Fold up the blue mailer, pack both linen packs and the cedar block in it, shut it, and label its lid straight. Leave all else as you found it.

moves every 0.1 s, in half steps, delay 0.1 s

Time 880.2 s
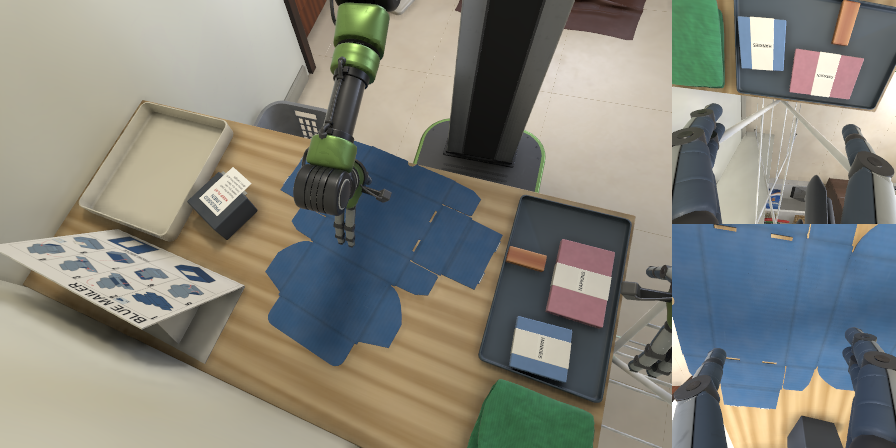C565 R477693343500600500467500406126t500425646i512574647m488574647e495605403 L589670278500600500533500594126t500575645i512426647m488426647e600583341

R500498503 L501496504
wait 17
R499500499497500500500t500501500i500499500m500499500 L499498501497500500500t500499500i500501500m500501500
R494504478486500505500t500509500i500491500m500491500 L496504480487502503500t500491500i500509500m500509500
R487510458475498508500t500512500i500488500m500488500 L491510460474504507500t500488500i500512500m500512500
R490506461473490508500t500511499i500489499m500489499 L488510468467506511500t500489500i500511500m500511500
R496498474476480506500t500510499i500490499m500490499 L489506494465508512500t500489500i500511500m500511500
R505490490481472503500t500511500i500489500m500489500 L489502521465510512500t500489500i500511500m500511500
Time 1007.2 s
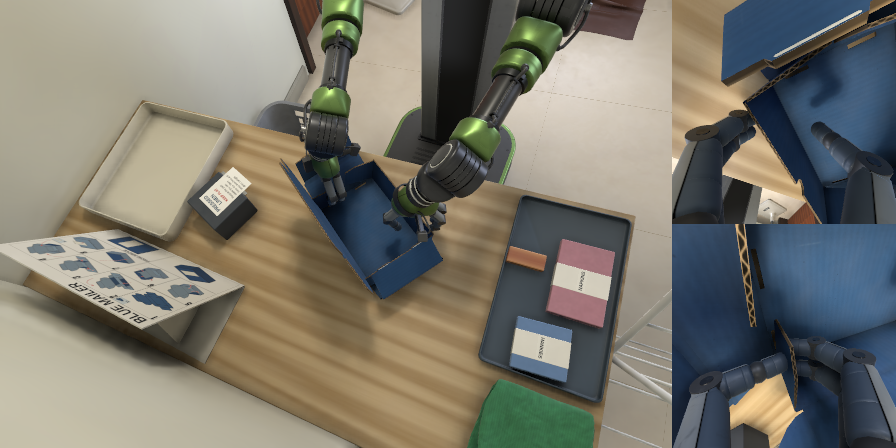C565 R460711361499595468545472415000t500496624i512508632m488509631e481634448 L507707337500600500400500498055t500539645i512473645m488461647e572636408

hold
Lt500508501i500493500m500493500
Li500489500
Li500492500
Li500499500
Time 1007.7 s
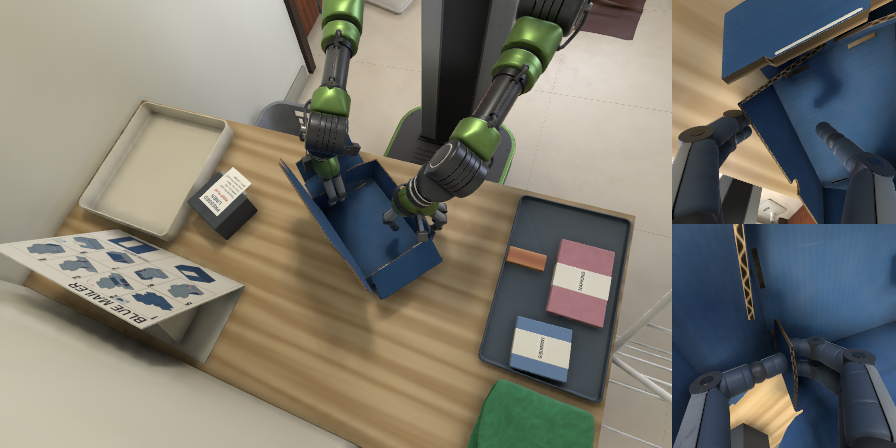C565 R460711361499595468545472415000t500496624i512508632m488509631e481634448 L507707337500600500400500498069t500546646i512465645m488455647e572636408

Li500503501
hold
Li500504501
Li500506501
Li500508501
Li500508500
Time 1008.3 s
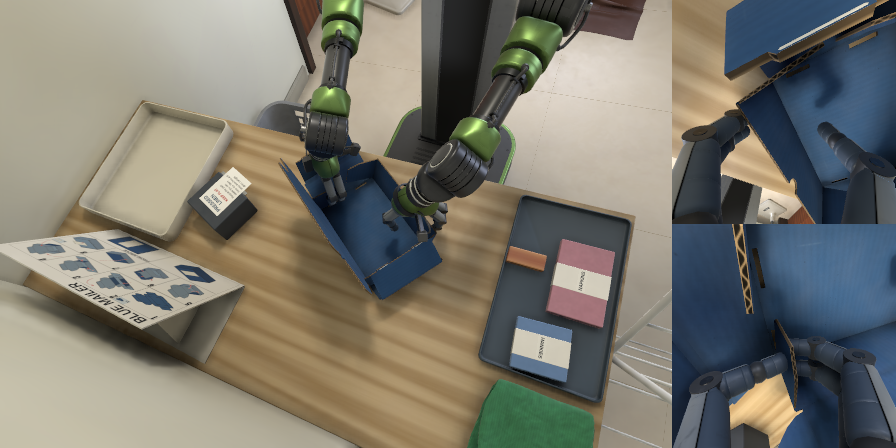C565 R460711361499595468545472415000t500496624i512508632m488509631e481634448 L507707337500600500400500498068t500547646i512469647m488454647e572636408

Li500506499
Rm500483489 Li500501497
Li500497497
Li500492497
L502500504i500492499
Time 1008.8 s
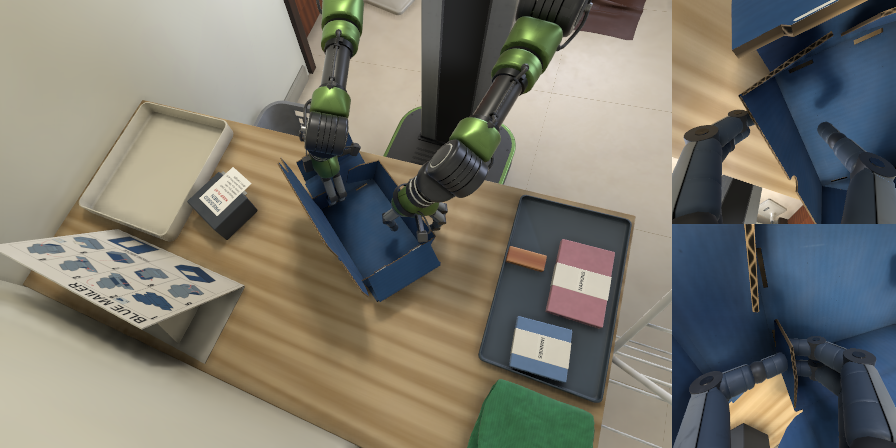C565 R460711361499595468545472415000t500496624i512508632m488509631e481634448 L507707337500600500400500498066t500547646i512472645m488454647e572636408

L507510519i500497502
L512522539i500501503
L517532554
L518534560498496501500
R504498500501498502500 L521526567500488500500
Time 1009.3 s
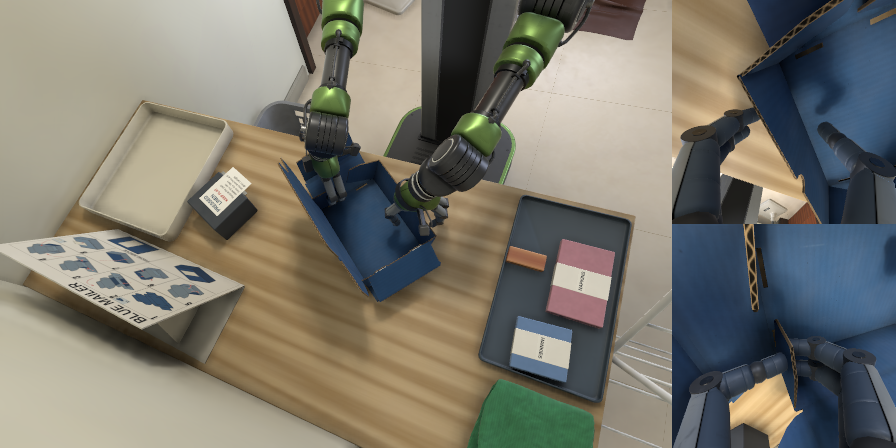C565 R460711361499595468545472415000t500496624i512508632m488509631e481634448 L509710343500600500400500498068t500547646i512468647m488454647e574637412

R505496497501494502500 L524516573500476500500
R508496494499490503500 L522508574500468500500
R509498491499490503500 L517502572501464502500
R509498491498490505500 L510500568501464502500t500500499
R511500490498490505500 L507500565500464500500
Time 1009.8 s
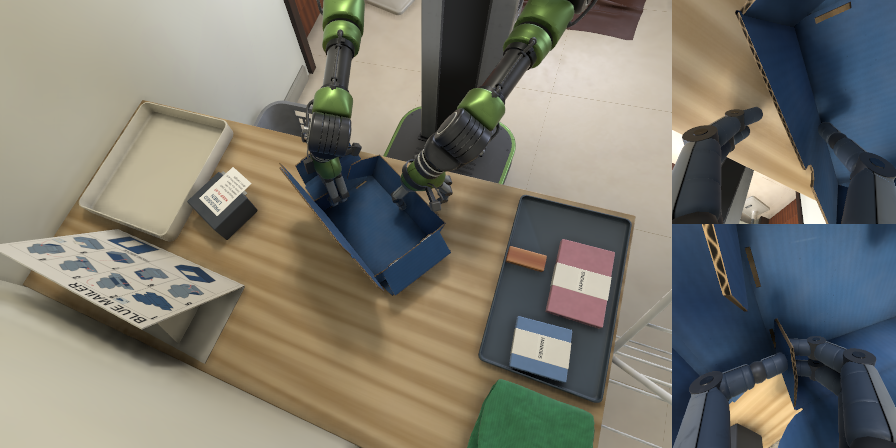C565 R461710360499595468549472417000t500496624i512508632m488509631e481634447 L512713356500600500402500481069t500547646i512469647m488454647e582638424

R511500490498490505500 L502500565500464500500t500499499
R511500490497490504500 L501494562500464500500
R508502494494494505500 L499462540499470503500t500498500
R506504499490500507500 L500424513498478505500
R505508502490502507500i500485490m500483487 L501394488498486510500t500498501
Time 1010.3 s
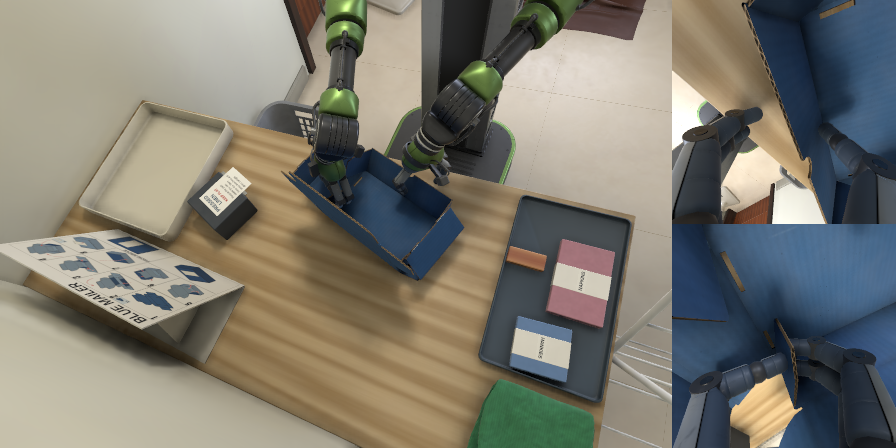C565 R463710358498594467555473421000t500496624i512509632m488509631e482634446 L513711367499600500409499459068t500547645i512469647m488454647e590638432

R504512505490502507500 L509384473501488511500t500500501
R504516503 L529390453502490513500
R502520504 L548400433502488513500t500501500
L564414416501488515500
L573428407501488515500
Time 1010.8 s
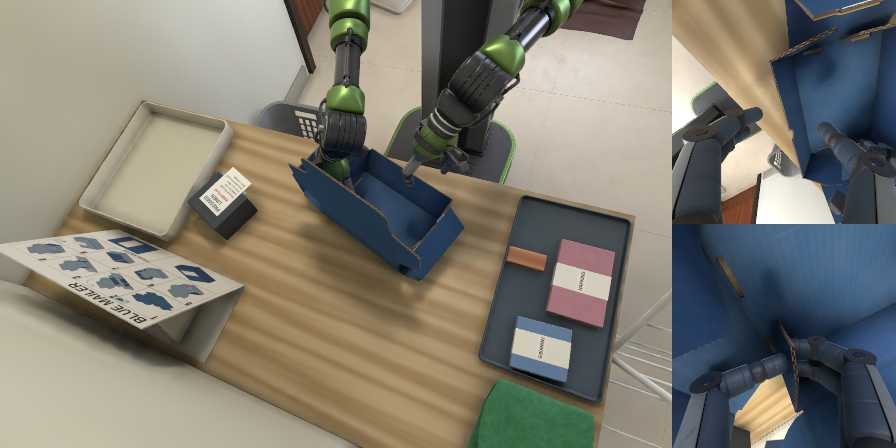C565 R463712358495592462555471422000t500496623i512509632m488509630e483635449 L517690359491600500413492452068t500547646i512469647m488454647e591638435

Rt500514491i500484491m500482489 L578452403502488514500
L579474400504486513500
L577498401505486511500
L571518408504486509500
L555544429503490505500
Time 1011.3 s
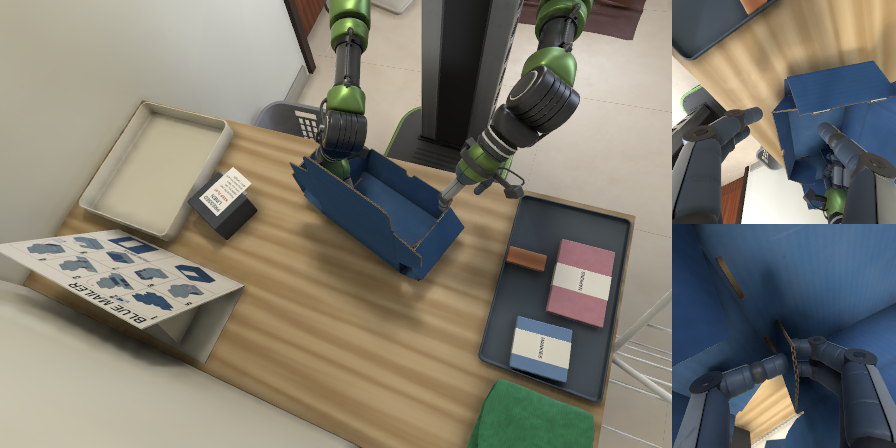C565 R463712358494592461555471422000t500497623i512509632m488509630e483635449 L532683340482598501419485444068t500547646i512469647m488454647e586638431

L535560452502492504500
L517552476
L508532489500496500500
hold
L500504500
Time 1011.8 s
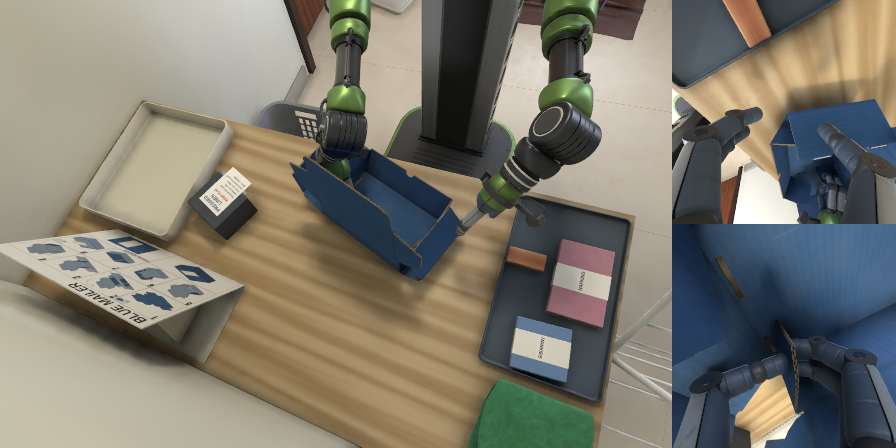C565 R463712358494592461555471422000t500497623i512509632m488509630e483635449 L538691332479598502422484440068t500547646i512469647m488454647e584638425

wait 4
L498500501
hold
hold
Lm500485500
hold
Lm500486499
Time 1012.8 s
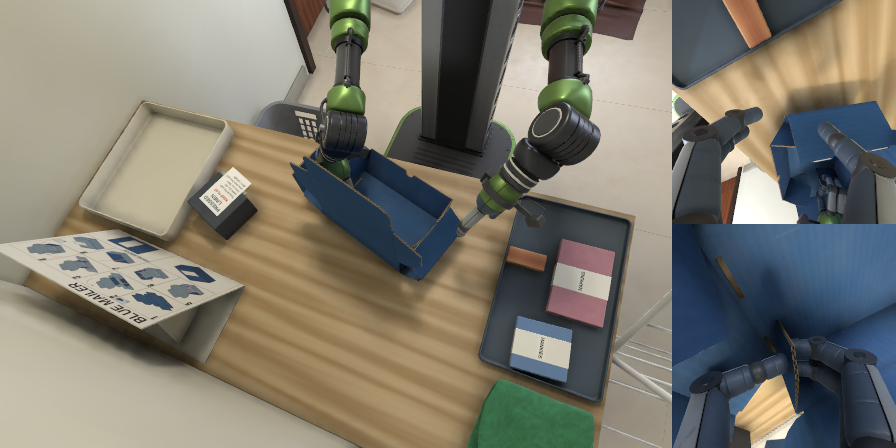C565 R463712358494592461555471422000t500497623i512509632m488509630e483635449 L538692332479598501422484440072t500547646i512469647m488447647e584638425

Lm500492499
hold
L498500501
hold
hold
L498498501
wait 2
R498518501 L490520485505502496500
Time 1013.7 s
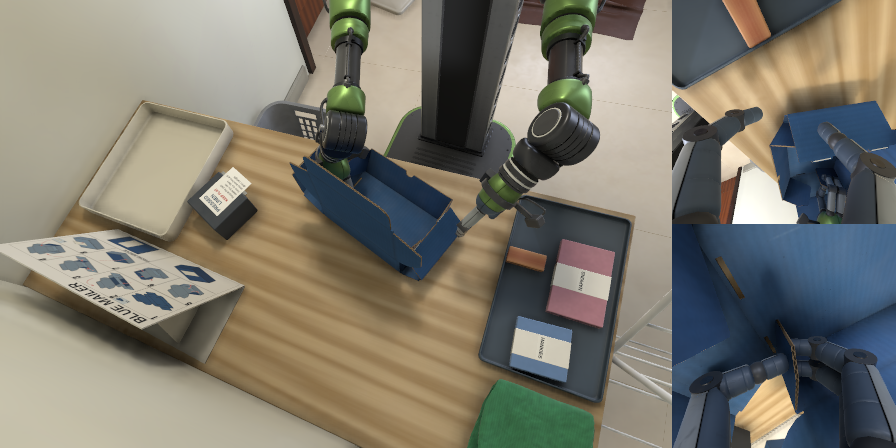C565 R463712358494592461555471422000t500497623i512509632m488509630e483635449 L538692332479598501422484440077t500547646i512469647m488436647e584638425

R498524501 L481540469508506494500
R498526501t500513493i500482488m500483490 L472556456511508490500
L470562455511508490500
L467556469508506494500
L465546488504504498500
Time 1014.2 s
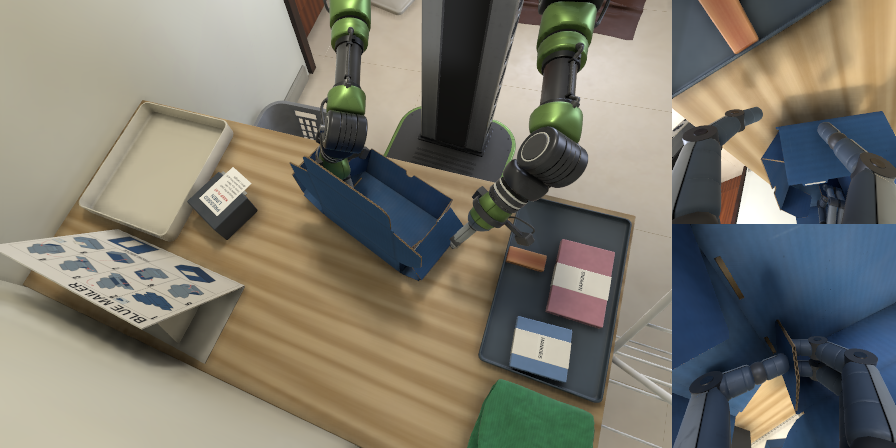C565 R463712358494592461555470422000t500497622i512509631m488509630e483635449 L534699327483598507419490442077t500547646i512469647m488436646e581638416

L465528510493500508500
L466514527481496516500
L465508543474494524500t500506500
L463506549471494527500t500511501
L463504548469496528500t500515501
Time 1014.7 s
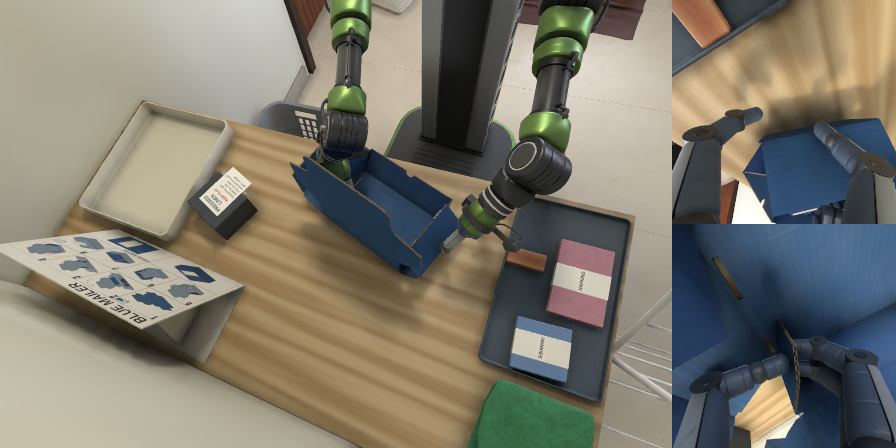C565 R463712358494592461554470422000t500497622i512510631m488509630e483635449 L529703327477597499421481441073t500543645i512469647m488436646e582638418

L466500545468496526500t500516500
L466494541470494525500t500510500
L467486538472494525500t500501500
L471488536478494519500t500489500
L471492532485496511500t500479499
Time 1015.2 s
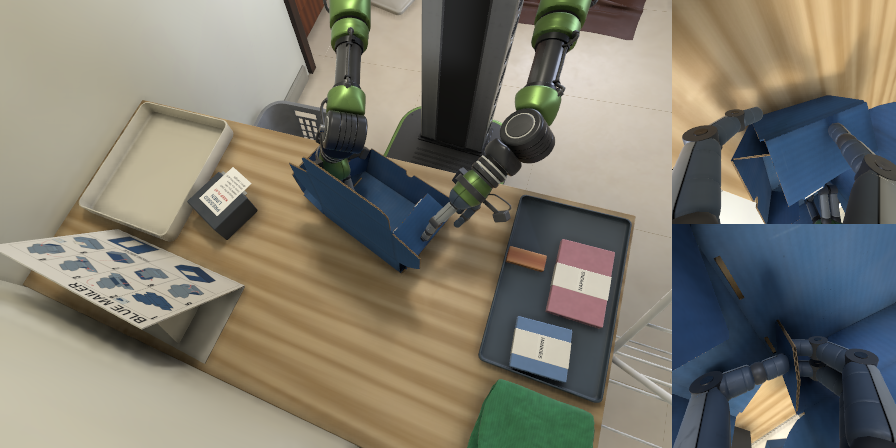C565 R463713358494592461554470422000t500497622i512510631m488510630e483635449 L522701335459589478430454446089t500559646i512469647m488436646e587638434

L472496520t500477498
L471500509497500499500t500477495
L477500502t500487497i500501500
Lt500500501i500503499m500502501
Lt500516504i500507499m500506502
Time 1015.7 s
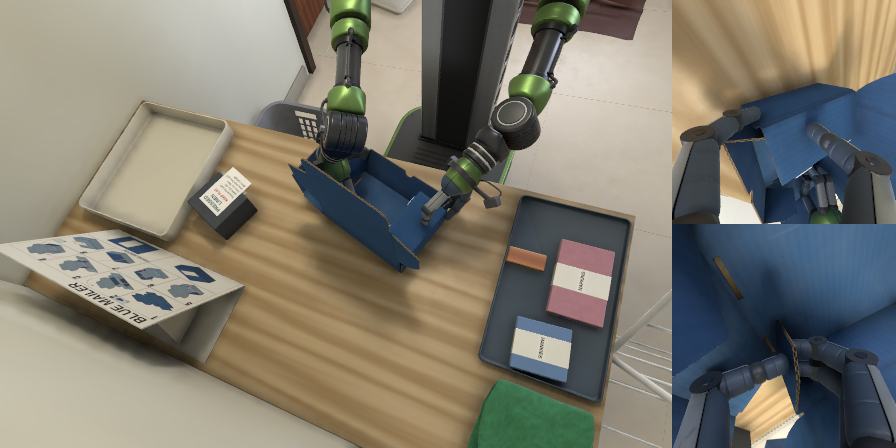C565 R463713358494592461555470422000t500497622i512510631m488510630e483635449 L517700339457585471432448448066t500532642i512465647m488433646e590637438

Lt500523502i500511498m500509502
Lt500526500i500513498m500510502
hold
hold
hold
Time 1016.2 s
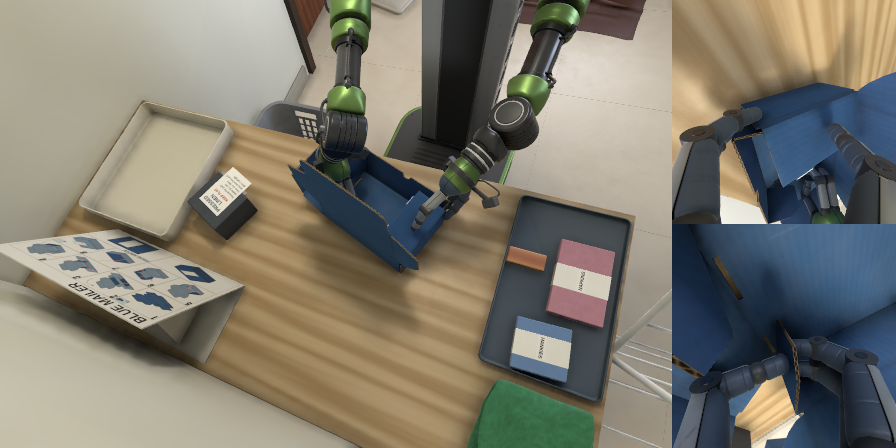C565 R463713358494592461554470422000t500497622i512510631m488510630e483635449 L517700339457586471432448448088t500560645i512468646m488441648e590638438

Lt500485501i500501501m500507499
hold
L493500499i500501501
Li500503501
Li500505501
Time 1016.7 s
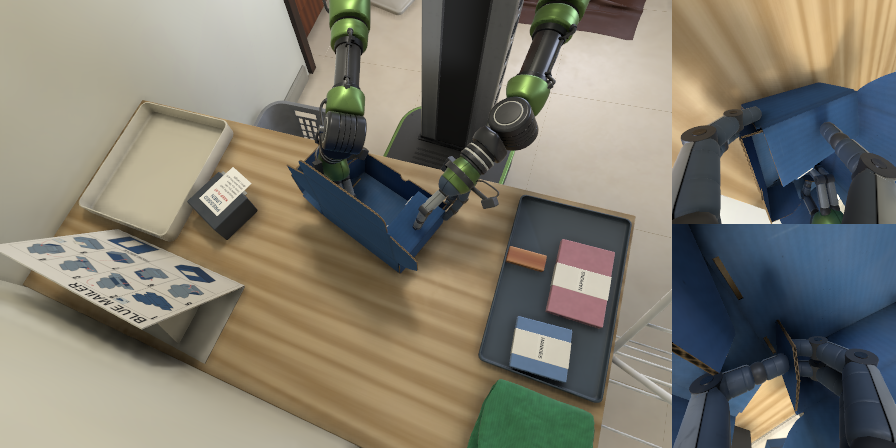C565 R463713358494592461554470421000t500497622i512510631m488510630e483635449 L517700339457585471432448448074t500548646i512467647m488446647e590638438

Li500507500
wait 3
Li500502498m500518499
Li500503498
Li500504497
hold
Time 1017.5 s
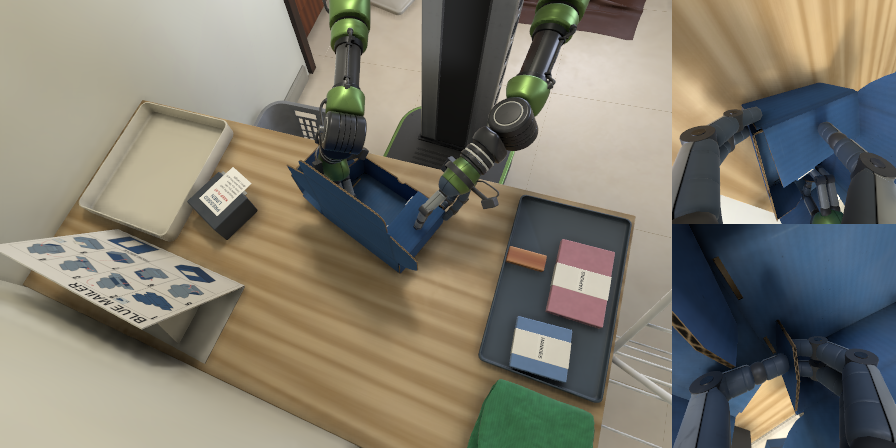C565 R463713358494592461554470421000t500497622i512510631m488510630e483635449 L517700339457586471432448448068t500547646i512468646m488456646e590638438

Li500505500
Li500506502
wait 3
L493500499500502500500
L489500501503508492500
L485502501507514481500
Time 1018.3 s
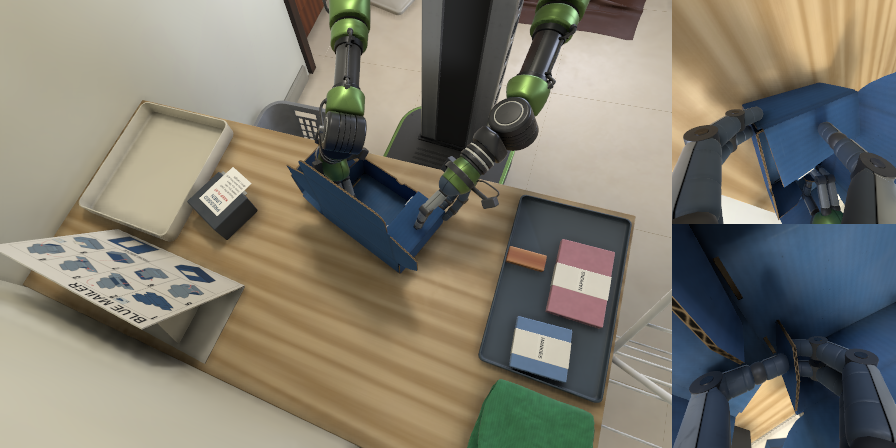C565 R463713358494592461554470421000t500497622i512510631m488509630e483635449 L517700339457586471432448448066t500547646i512469647m488458646e590638438

L482504500513518472500
L481508498519518466500
L485512496522514463500i500501499
L487514495524510462500t500500499i500502498
L487516495523508465500t500501499i500502497
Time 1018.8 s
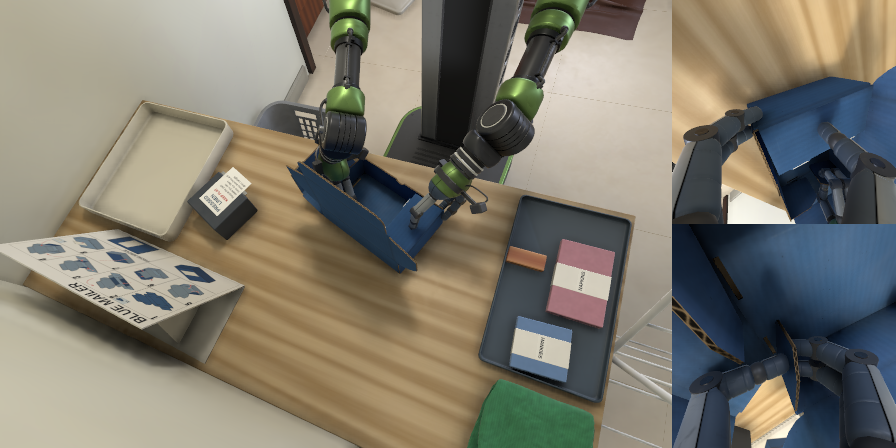C565 R463712358494592461554470421000t500497622i512510631m488510630e483635449 L515701339472595483418467453066t500547646i512468647m488459646e586638429

L488518494522506467500i500504498
L491520495521506470500t500500501i500506499
L491520495518504472500t500498502i500507500
L494520496515504475500
L494520496509504478500
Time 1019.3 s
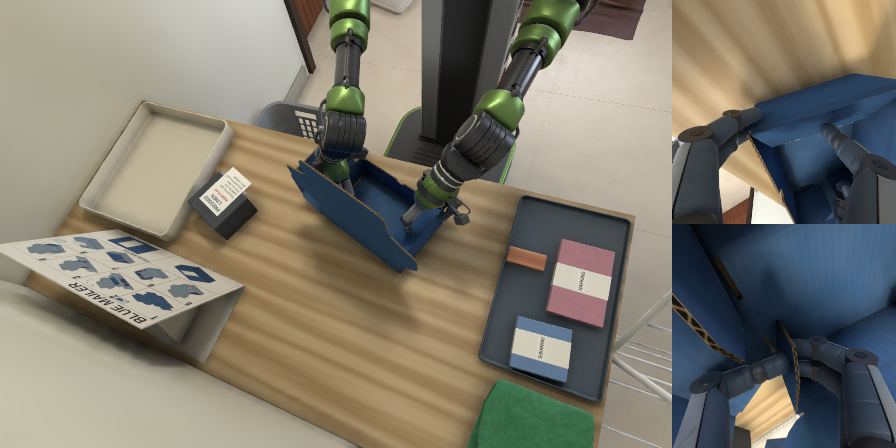C565 R463712358494592461554470422000t500497622i512510631m488510630e483635448 L514704339491600497411491455068t500549646i512468645m488459646e580638419

L495518498506502484500
hold
L497512499502500495500
hold
hold
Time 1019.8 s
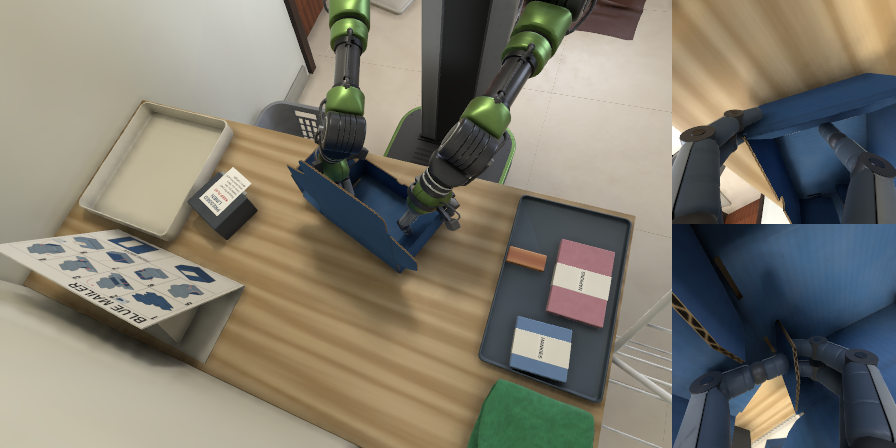C565 R463712358494592461554470422000t500497622i512510631m488510630e483635448 L514705339499600499410499457067t500548646i512469646m488459646e578638417

hold
L503516501t500497499i500493493m500498500
L506524504500500500500
L507526505500502500500t500497498i500495493
L510524506502504499500t500495496i500500493
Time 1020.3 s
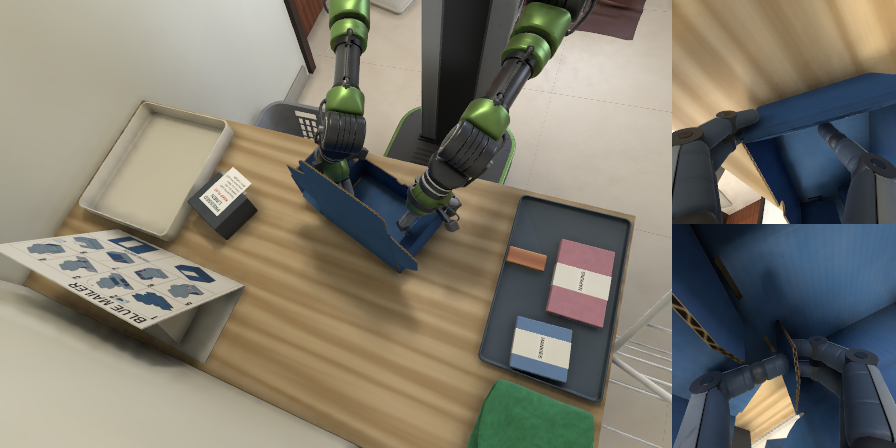C565 R463713358494592461554470422000t500497622i512510631m488510630e483635449 L514708339499600499409499458069t500547645i512464639m488457646e578638417

L512520506502506499500t500493493i500503493
L512518506502506499500t500493493i500504494
L511514504500508500500t500493494i500504497
L509510505500508500500t500493494i500504499
L508506503500510500500t500493494i500504500
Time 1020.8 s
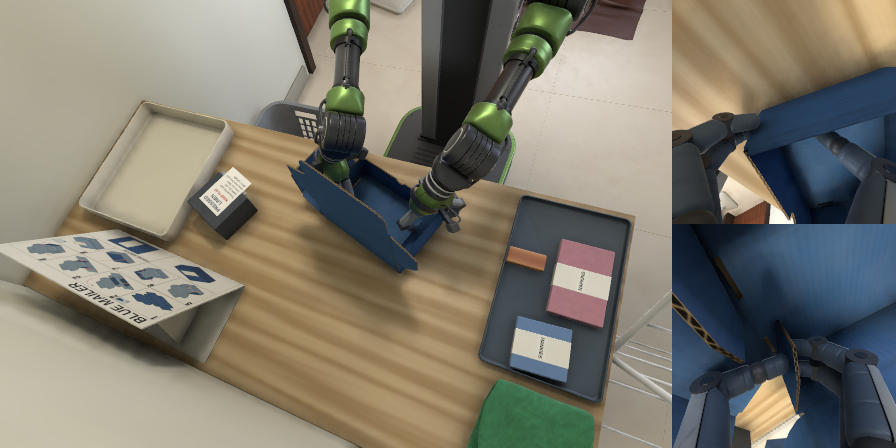C565 R463713358494592461554470422000t500497622i512510631m488510630e483635449 L515711340499600500408499462060t500541637i512469631m488457646e578638417

L510504502499510498500t500493494i500505500
L510502502499512498500t500493496i500505500
L510502502500514500500t500493498i500505500
L510502502502516499500i500505500
L510502502502518499500t500494499i500505500
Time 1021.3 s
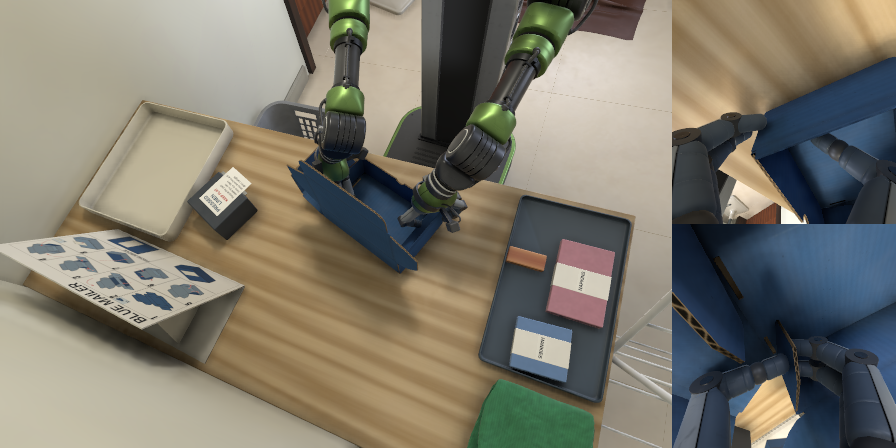C565 R463713358494592461554470422000t500497622i512510631m488510630e483635449 L517711341499600499404499471050t500534631i512476631m488457646e579638418

L512504501502518499500i500505500
L512504501500518500500t500496499i500505500
L512504501500518500500t500501500i500506500
L512502501500518500500i500505500
L510502502499518498500i500506500
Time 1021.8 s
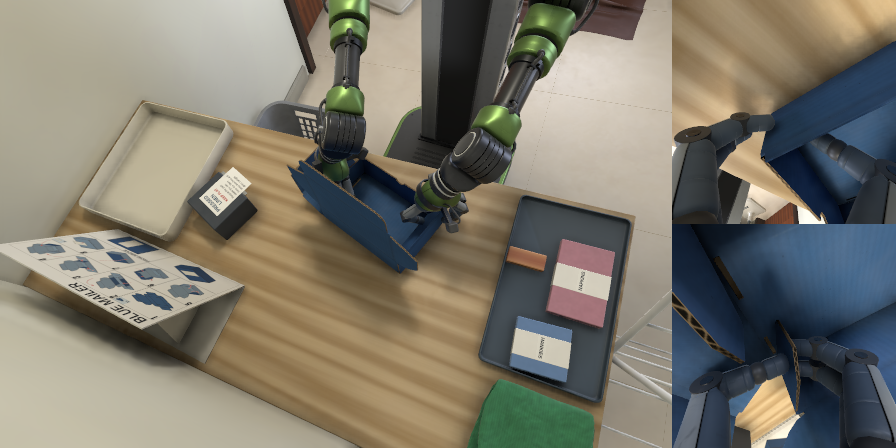C565 R463712358494592461554470422000t500497622i512510631m488510630e483635449 L518711342499600500402499482046t500534631i512483631m488457646e579638417

L505502502499518498500i500506500
L503502501500514500500i500506500
L503502501502508499500i500503500
Lt500489496i500506496m500510499
Lt500480491i500511492m500520497
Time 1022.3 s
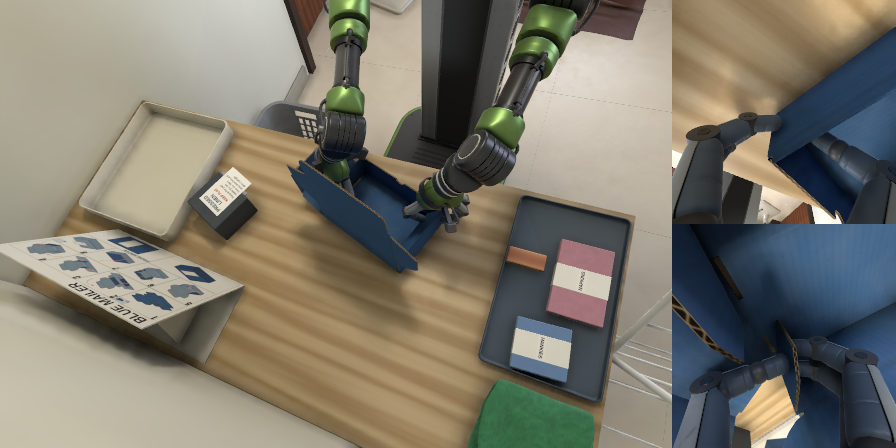C565 R463712358494592461554470422000t500497622i512510631m488510630e483635449 L519711342500600500400500491044t500535631i512489632m488458646e579638417

Lt500475487i500516489m500527494
Lt500480490i500517489m500519496
Lt500483491i500521487m500511492
Lt500484492i500522486m500503494
Lt500475490i500529484m500506483
